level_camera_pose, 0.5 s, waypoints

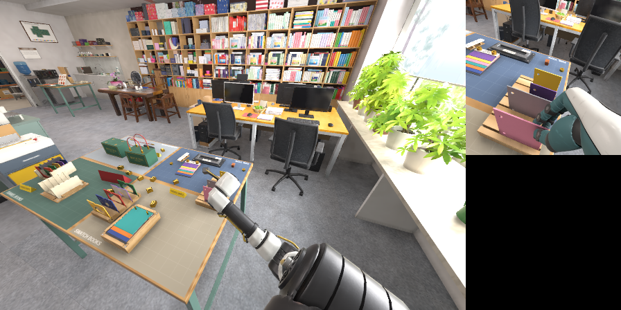R -69 574 559, -40 90 14, 37 2 93, 0, tips 15 39 125, 25 52 126, 6 53 126, -10 40 62, -21 40 56. Base. Head -46 32. Camera 712, 0 54 84, 100 0 0
R483644390460590514537502593000t500500500i500500500m500500500r500500500l500500500 B500500500 E500500

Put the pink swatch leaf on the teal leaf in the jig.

R481620389460591514537503593000t501507498i499495498m500498499 E501500
